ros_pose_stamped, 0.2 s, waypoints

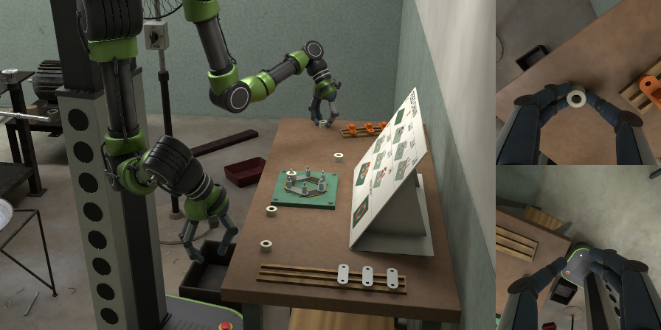R 360 -385 97, 0 0 -100, -77 -64 0, 33, tips 0 -26 145, 12 24 146, -12 24 146. L 369 563 19, 0 0 -100, 88 -47 0, 20, tips 0 18 145, 12 -19 147, -12 -19 146. Base. Camera 825 -1350 820, -32 84 -44, 94 35 -3
right_pose: {position: {x: 0.3601, y: -0.3848, z: 0.0974}, orientation: {x: 0.906, y: -0.423, z: 0.002, w: 0.001}}
right_gripper: {position: 0.0326}
right_thumb: {thumb_x: 0.0000, thumb_y: -0.0255, thumb_z: 0.1454}
right_index: {index_x: 0.0115, index_y: 0.0241, index_z: 0.1462}
right_middle: {middle_x: -0.0115, middle_y: 0.0242, middle_z: 0.1464}
left_pose: {position: {x: 0.3689, y: 0.5631, z: 0.0194}, orientation: {x: -0.856, y: -0.516, z: 0.001, w: 0.000}}
left_gripper: {position: 0.0204}
left_thumb: {thumb_x: 0.0000, thumb_y: 0.0184, thumb_z: 0.1453}
left_index: {index_x: 0.0115, index_y: -0.0192, index_z: 0.1466}
left_middle: {middle_x: -0.0115, middle_y: -0.0190, middle_z: 0.1462}
base: {forward: 0.0000, left: 0.0000, turn_left: 0.000}

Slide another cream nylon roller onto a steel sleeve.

right_pose: {position: {x: 0.3601, y: -0.3847, z: 0.0975}, orientation: {x: 0.906, y: -0.423, z: 0.001, w: 0.000}}
right_gripper: {position: 0.0323}
right_thumb: {thumb_x: 0.0000, thumb_y: -0.0250, thumb_z: 0.1454}
right_index: {index_x: 0.0115, index_y: 0.0242, index_z: 0.1461}
right_middle: {middle_x: -0.0115, middle_y: 0.0240, middle_z: 0.1463}
left_pose: {position: {x: 0.3690, y: 0.5630, z: 0.0193}, orientation: {x: -0.857, y: -0.516, z: 0.001, w: 0.000}}
left_gripper: {position: 0.0045}
left_thumb: {thumb_x: 0.0000, thumb_y: 0.0084, thumb_z: 0.1416}
left_index: {index_x: 0.0115, index_y: -0.0106, index_z: 0.1437}
left_middle: {middle_x: -0.0115, middle_y: -0.0123, middle_z: 0.1445}
